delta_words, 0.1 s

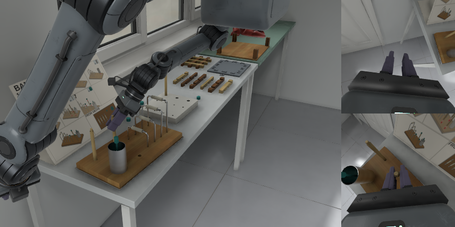R -206 571 1000, -59 77 -23, -37 0 93, 15. L -362 506 592, -39 77 51, 80 0 60, 25. Base. Camera 1483, 0 46 89, 100 0 0

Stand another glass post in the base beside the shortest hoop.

R down 5 close 15 L right 0 open 1
